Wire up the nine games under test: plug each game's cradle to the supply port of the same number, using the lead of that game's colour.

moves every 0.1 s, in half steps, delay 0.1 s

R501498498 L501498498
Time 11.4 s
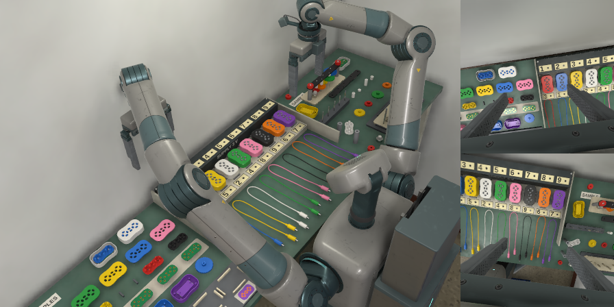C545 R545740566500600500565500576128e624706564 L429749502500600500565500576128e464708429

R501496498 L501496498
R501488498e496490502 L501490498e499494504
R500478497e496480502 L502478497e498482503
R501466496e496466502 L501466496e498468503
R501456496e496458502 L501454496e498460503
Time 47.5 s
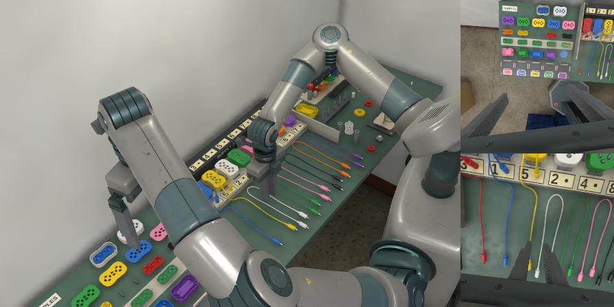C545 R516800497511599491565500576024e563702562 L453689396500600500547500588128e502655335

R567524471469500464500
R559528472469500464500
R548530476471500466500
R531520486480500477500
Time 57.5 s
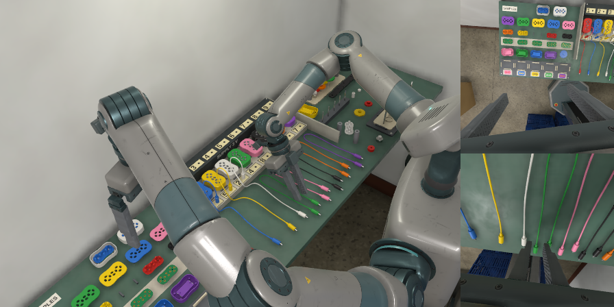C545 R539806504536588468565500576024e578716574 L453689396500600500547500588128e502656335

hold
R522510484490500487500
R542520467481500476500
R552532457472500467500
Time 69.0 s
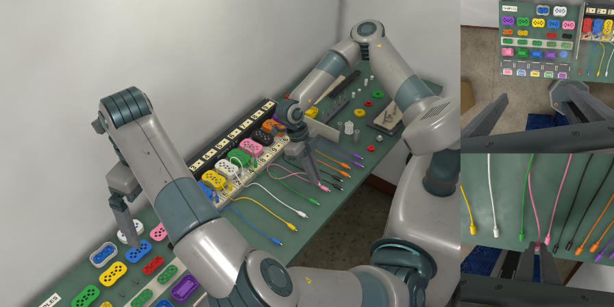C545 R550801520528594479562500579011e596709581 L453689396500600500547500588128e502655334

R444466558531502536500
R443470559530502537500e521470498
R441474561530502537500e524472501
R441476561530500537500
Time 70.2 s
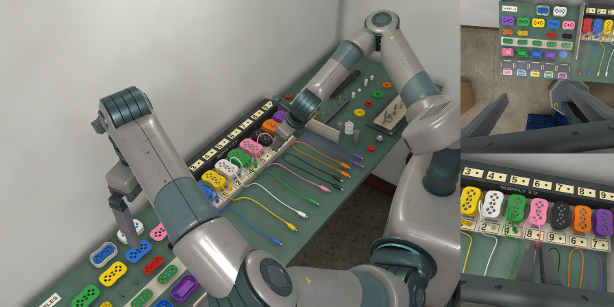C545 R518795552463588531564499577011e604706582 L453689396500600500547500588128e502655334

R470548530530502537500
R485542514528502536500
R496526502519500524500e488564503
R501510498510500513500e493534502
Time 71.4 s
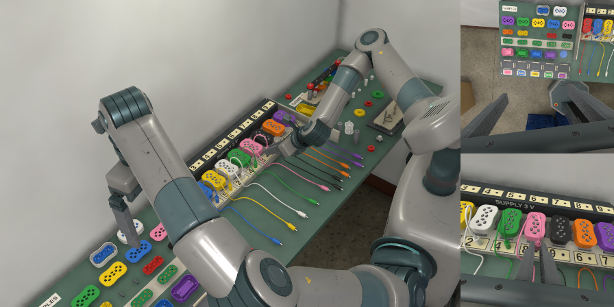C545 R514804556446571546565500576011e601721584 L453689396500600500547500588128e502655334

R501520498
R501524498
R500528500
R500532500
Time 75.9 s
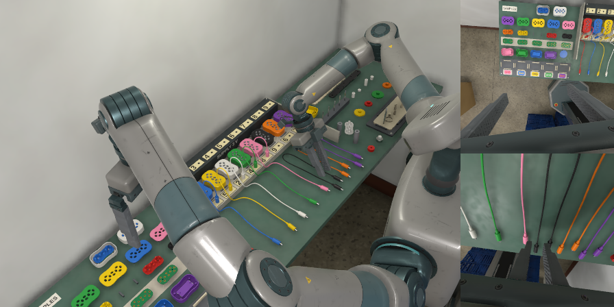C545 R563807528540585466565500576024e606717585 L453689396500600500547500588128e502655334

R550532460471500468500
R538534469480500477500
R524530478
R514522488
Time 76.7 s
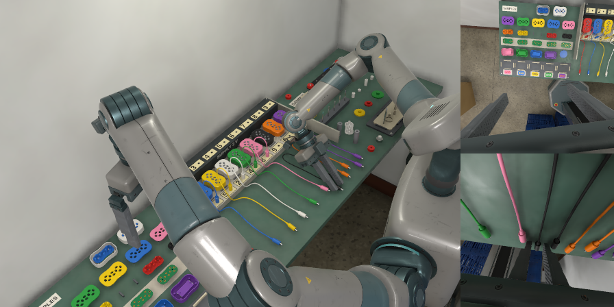C545 R571815521554570454565500576024e602725584 L454689396500600500547500588128e502655334

R500502500502500501475
hold
R501502498
hold
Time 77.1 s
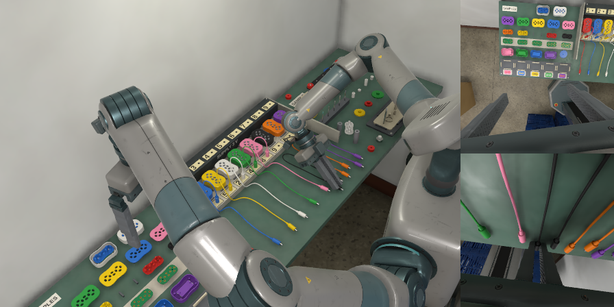C545 R571815521554570454565500576011e602725584 L453689396500600500547500588128e502655334

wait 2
R498486503510500513500
R491468508521500526500
R480446520528500533500
R469438532531500536500e548438503
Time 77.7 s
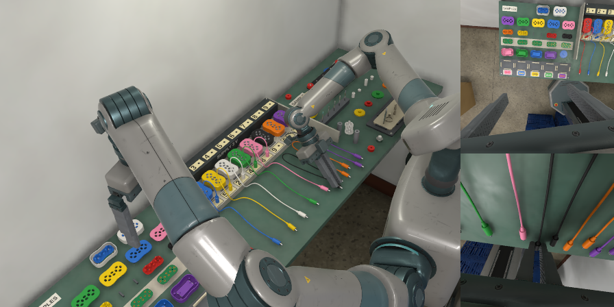C545 R570810523545581461565500576011e608720585 L453689396500600500547500588128e502655334

R456440545529500534500e542442501
R449446551529500534500e536450499
R445454556529498534500e531462498
R444460558531498536500e533468500
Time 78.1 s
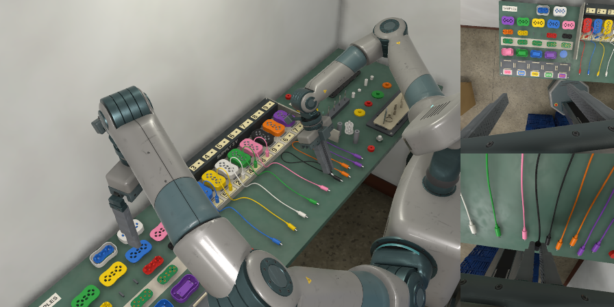C545 R562802530529593475565500576011e613713585 L453689396500600500547500588128e502655334

R444466561531500536500e527476498
R441470561531500536500e526482499
R440474563531500536500e523488500
R440478563531498536500e522496501
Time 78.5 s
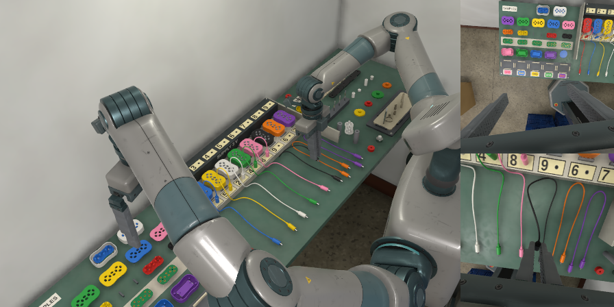C545 R551796542505600495564500577011e620707585 L453689396500600500547500588128e502655334

R439482564530500537500e520498500
R439486564530500537500
R439490564531500536500
R439494564531500536500
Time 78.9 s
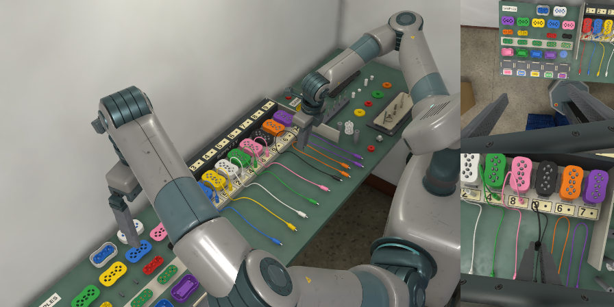C545 R541793552486598511564501577011e623707585 L453689396500600500547500588128e502655334

R437500563531498536500
R439510561530498537500
R445526556530500537500e496536505
R455542549530500537500e492546504
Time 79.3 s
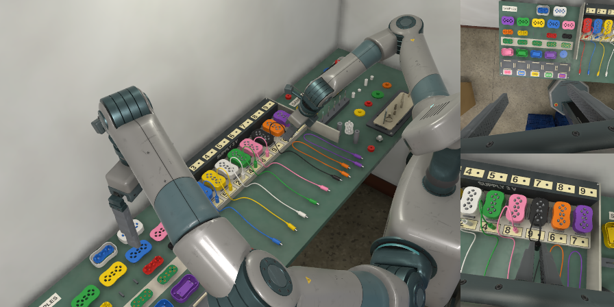C545 R530794564466590528564500577011e624711585 L453689396500600500547500588128e502655334

R472546531532500537500e497562508
R486542515529498534500e505578506
R496524502521498526500e505560504
R501510498e506534502
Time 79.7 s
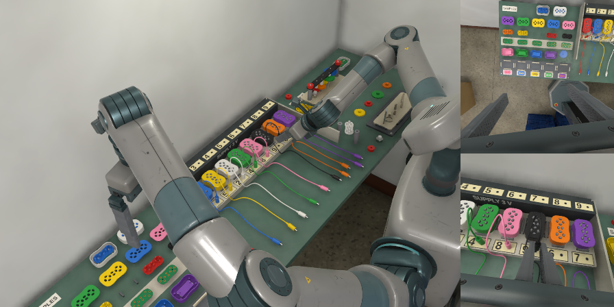C545 R525802569448574543563500577011e624721587 L453689396500600500547500588128e502655334

R501500498504500505500
hold
R501498498
R501500498
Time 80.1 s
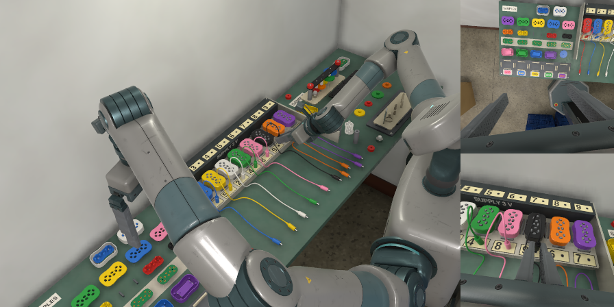C545 R525803569445571545563500577011e625725587 L453689396500600500547500588128e502655334

R501506498
R501514498
R501518498
R501518498
R500518500
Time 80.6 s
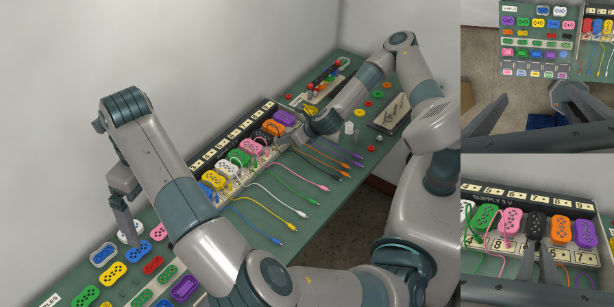C545 R525805569445571545563500577011e625726587 L453689396500600500547500588128e502655334

R501522498
R501528498
R500534500
R500534500
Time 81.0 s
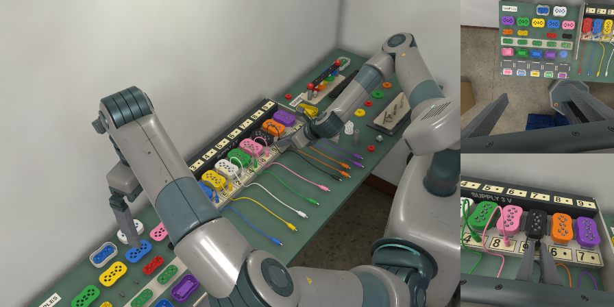C545 R525807569444569546564500577011e623728587 L454689396500600500547500588128e502655334

R500524500
R501512498
R501502498
R501500498
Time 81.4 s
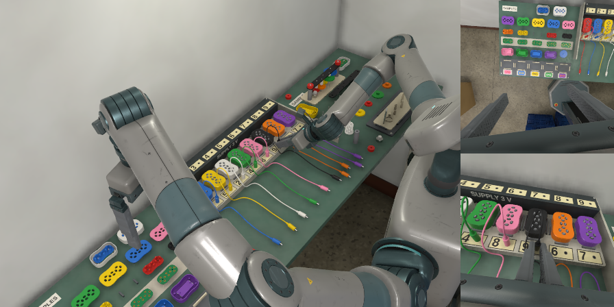C545 R525808569444569546564500577011e623729587 L454689396500600500547500588128e502655334

hold
hold
hold
hold
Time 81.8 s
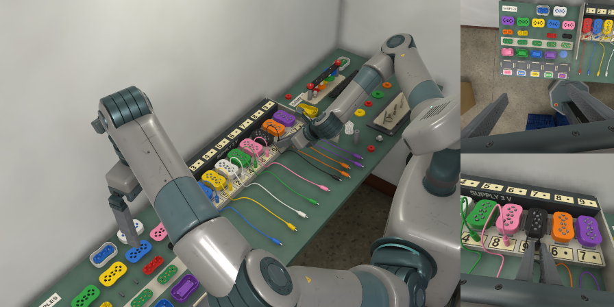C545 R524808569445570545564500577011e624728587 L453689396500600500547500588128e502655334

R501500498498500499513
hold
R501498498500500500500
hold
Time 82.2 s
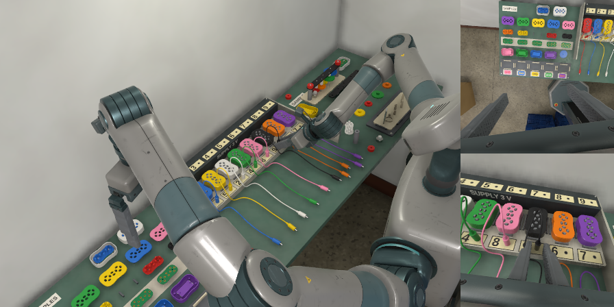C545 R524808569446571545564500577024e623728587 L453689396500600500547500588128e502655334

R502496497498500499500
R513486490490500487500
R524474481480500477500
R537464470473502470500e507444498
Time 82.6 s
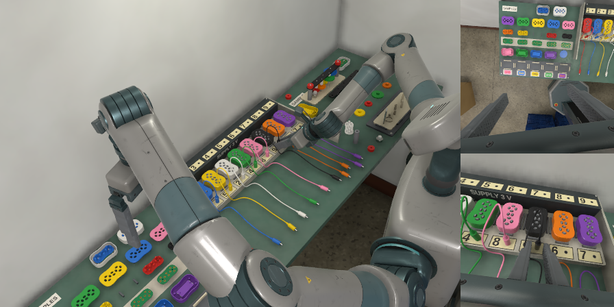C545 R526807568448574543564500577024e624725587 L453689396500600500547500588128e502655334

R548464463471502466500
R554466461469502464500
R560472460468502463500
R562478461468502463500
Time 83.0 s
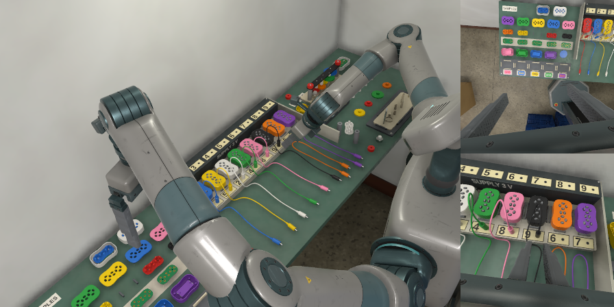C545 R532802563463588531564500577024e626718586 L453689396500600500547500588128e502655334

R563482463468502463500
R568488463470500463500
R566492465469500464500e500484497
R568498466469500464500
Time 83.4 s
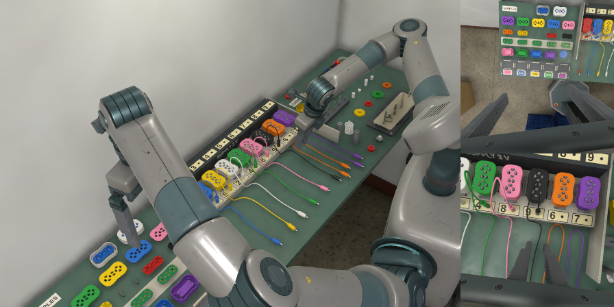C545 R545799556486599511565501576024e629714586 L453689396500600500547500588128e502655334

R568502469469502464500
R570508470470502463500
R570510470470502463500
R567516471470502463500
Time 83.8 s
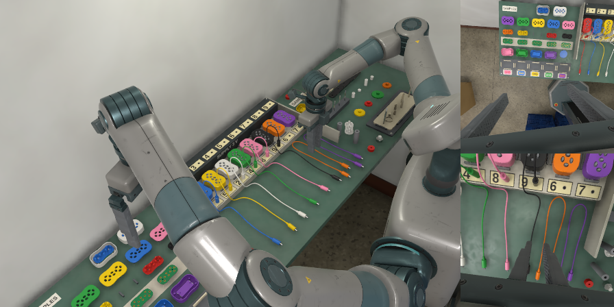C545 R557799551508599492566501575024e629714586 L453689396500600500547500588128e502655334

R563522473469502464500
R555528474469502464500e469514502
R545528476471500466500
R528520483480500477500
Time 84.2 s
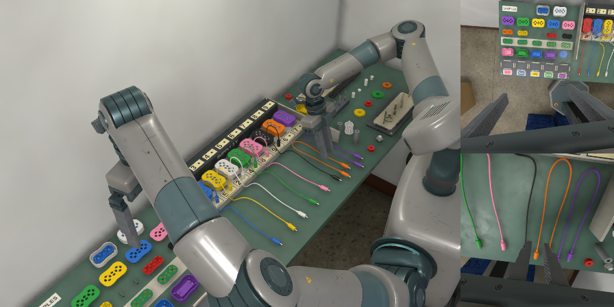C545 R567804546529592474567500574024e625717586 L453689396500600500547500588128e502655334

R514510491490500487500
hold
hold
R501498498
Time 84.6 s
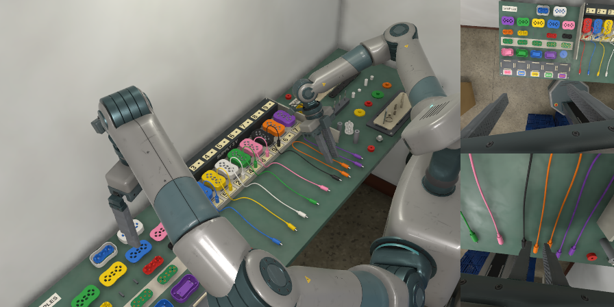C545 R570806545537587467567500574024e623718586 L453689396500600500547500588128e502655334

hold
hold
hold
R500496497
hold
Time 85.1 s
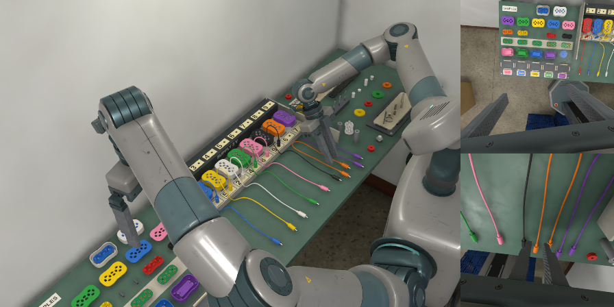C545 R570806544537587467567500574024e623718586 L453689396500600500547500588128e502655334

hold
hold
R523510482490500490500
R542520467480500477500
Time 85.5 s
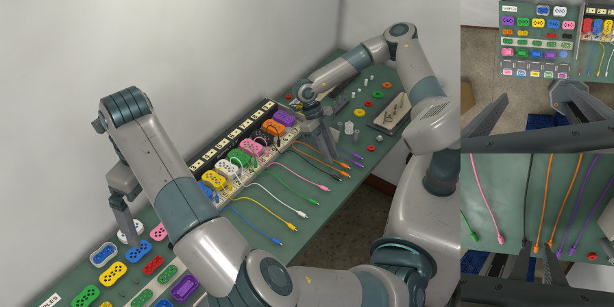C545 R570806544538586466567500574024e622718586 L453689396500600500547500588128e502655334

R552532457473502470500
R548534459473500470500
R535534466480500480500
R524530478490500490500
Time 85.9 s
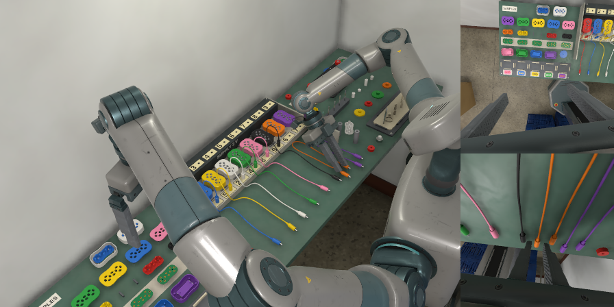C545 R578812537551572454567500574024e618724586 L453689396500600500547500588128e502655334

R514520488e494524501
R506512495e500520500
Re502512501
R501502498
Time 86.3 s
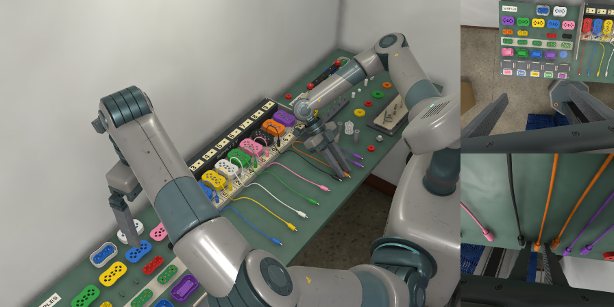C545 R580815535552571453567500574024e618728587 L454689396500600500547500588128e502655334

R501502498500500500476
hold
hold
hold
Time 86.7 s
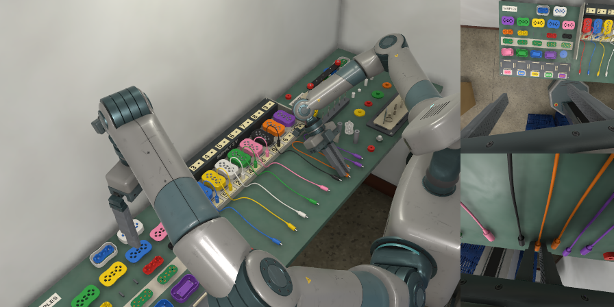C545 R580815535553571453567500574011e618728587 L453689396500600500547500588128e502655334

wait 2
R498486503510500513500
R493468510522500524500
R483448520529500534500
R471438528531500536500
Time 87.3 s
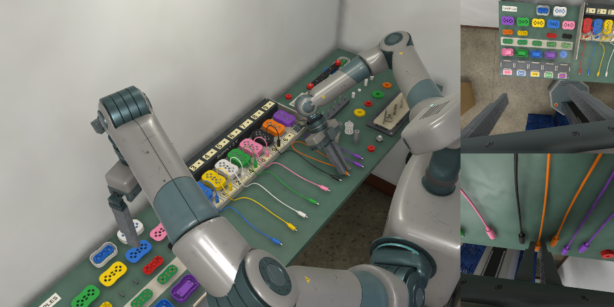C545 R578811537544581461567500574011e625724587 L453689396500600500547500588128e502655334

R460440540529500534500
R453446549530500533500
R449454554530500533500
R448460556531498536500
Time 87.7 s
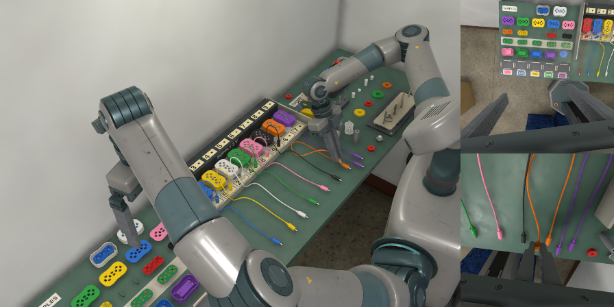C545 R572802544528593475567501574011e631720586 L453689396500600500547500588128e502655334

R447466557531498536500e528480496
R445470559531498536500
R443474559531500536500
R441478561531500536500
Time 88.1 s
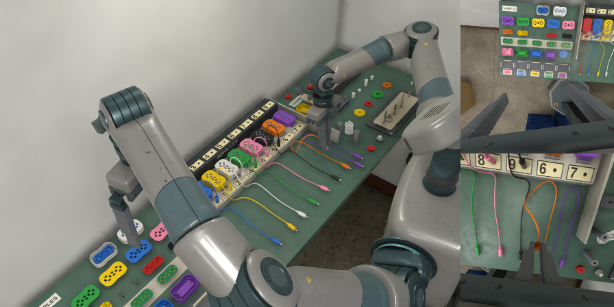C545 R562796554507600493566501575011e637717586 L454689396500600500547500588128e502655334

R441480561531500536500
R441484561531500536500
R441490561531500536500
R441494561531498536500
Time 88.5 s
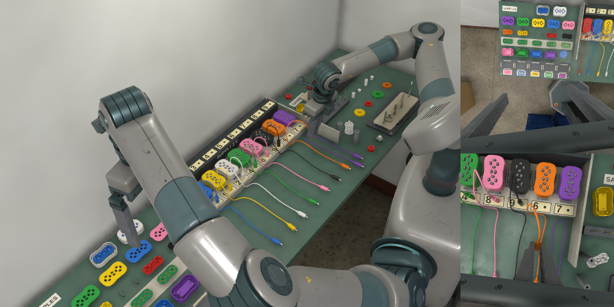C545 R551793566486598511566501575011e641718585 L453689396500600500547500588128e502655334

R441500561532498537500
R443508559532498537500e508514499
R448526556532500537500
R455540546531500536500
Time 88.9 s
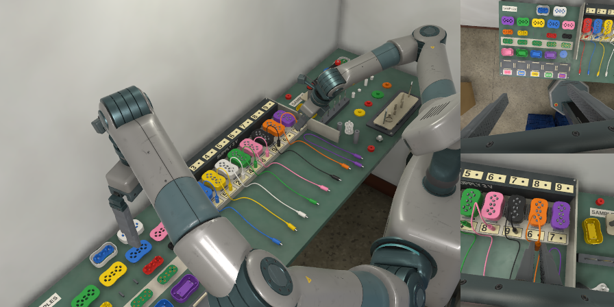C545 R540795578463587531565501576011e644721585 L453689396500600500547500588128e502655334

R473548530531500536500
R488542513529498534500
R497526500520498523500
R501510496510498513500
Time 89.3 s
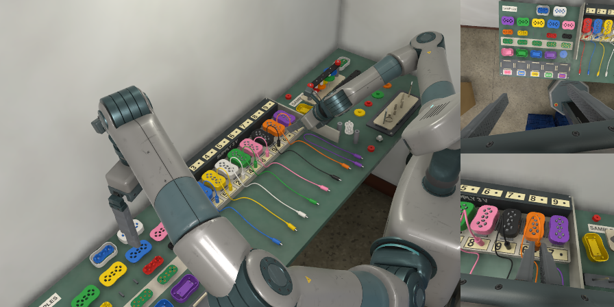C545 R536802582447572545565500576011e645728585 L453689396500600500547500588128e502655334

hold
hold
hold
hold
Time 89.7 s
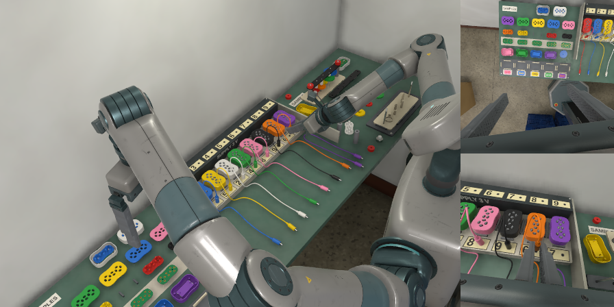C545 R536803582445570545564500577011e646728585 L453689396500600500547500588128e502655334

R500506500
R499514502
R499518502
R500518500
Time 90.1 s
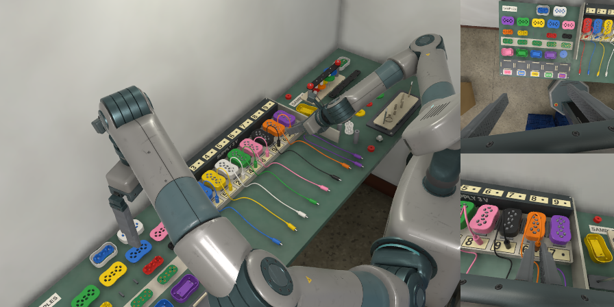C545 R536804582446570545564500577011e645729585 L453689396500600500547500588128e502655334

R501520498
R503524500
R500530500
R500536500
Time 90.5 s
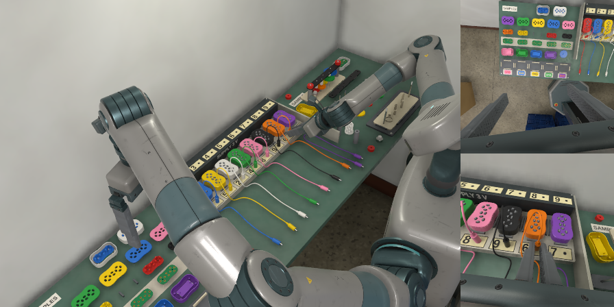C545 R535807582445569546564500577011e644730585 L454689396500600500547500588128e502655334

R502534501
R503524500
R503514500
R503504500
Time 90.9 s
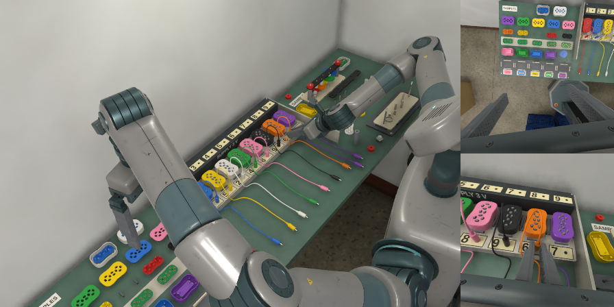C545 R535808582444568547564500576011e644731585 L454689396500600500547500588128e502655335

R503502500
hold
hold
hold
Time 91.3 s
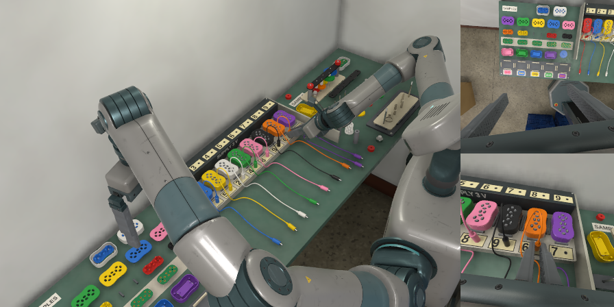C545 R535808582445570546564500577011e644730585 L453689396500600500547500588128e502655335

hold
R503502500498500499513
hold
hold
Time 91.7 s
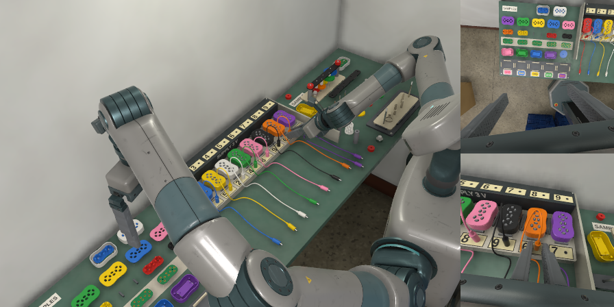C545 R535808582445570545564501577024e644730585 L453689396500600500547500588128e502655334

R501496498
R502494497500502497500
R513484490490502487500
R523474480481500476500
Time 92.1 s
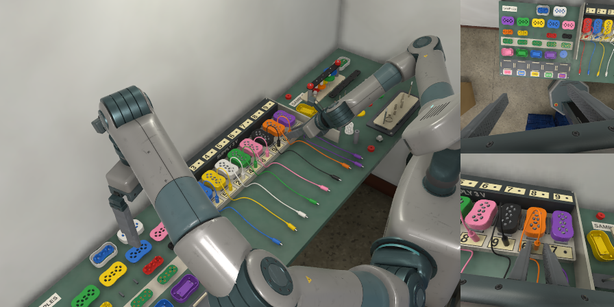C545 R536808582447572545565500576024e644730585 L453689396500600500547500588128e502655334

R537464470474500468500
R549462462471500466500e504458498
R557466458469500464500e500464497
R561472456469500462500
